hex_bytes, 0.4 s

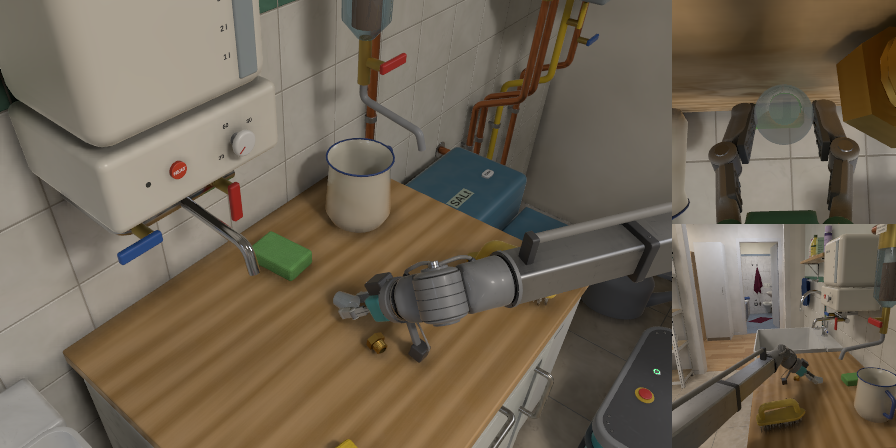R 40 731 672, -58 65 49, -65 0 -76, 34. Camera 1613, 1 64 77, 100 -1 0

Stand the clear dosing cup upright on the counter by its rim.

6A97FC6D38017F78028BE
